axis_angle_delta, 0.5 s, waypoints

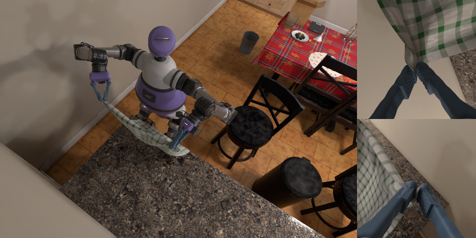R 560 36 435, 64 65 -40, 71 -71 -1, 2. L 560 437 426, 84 -15 -53, -51 18 -84, 2. Camera 927 593 1249, -50 -21 -84, -54 84 11

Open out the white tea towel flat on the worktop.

right position: 0.0 0.0 0.0; rotation: -0.83 -0.41 -0.38 0.1; gripper: 0.0
left position: -0.1 0.0 0.1; rotation: -0.09 -0.49 0.87 0.1; gripper: 0.0
